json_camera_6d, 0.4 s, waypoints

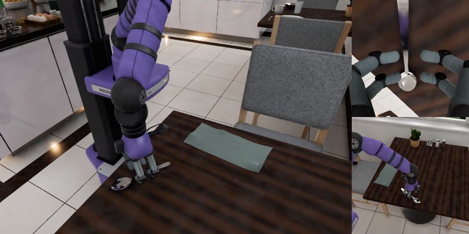R -98 156 656, 2 82 58, 52 49 -70, 28, tips 18 -22 131, 18 22 131, -18 22 130, -18 -22 131. Camera 536, -2 -81 -59
{"arm": {"position": [-0.098, 0.156, 0.656], "rotation": [0.855, -0.315, 0.412, 0.518, 0.485, -0.704], "gripper": 0.028, "thumb": [0.018, -0.022, 0.131], "index": [0.018, 0.022, 0.131], "middle": [-0.018, 0.022, 0.130], "ring": [-0.018, -0.022, 0.131]}}

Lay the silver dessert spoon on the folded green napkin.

{"arm": {"position": [-0.097, 0.157, 0.670], "rotation": [0.860, -0.312, 0.405, 0.510, 0.490, -0.706], "gripper": 0.028, "thumb": [0.018, -0.022, 0.131], "index": [0.018, 0.022, 0.131], "middle": [-0.018, 0.022, 0.130], "ring": [-0.018, -0.022, 0.131]}}
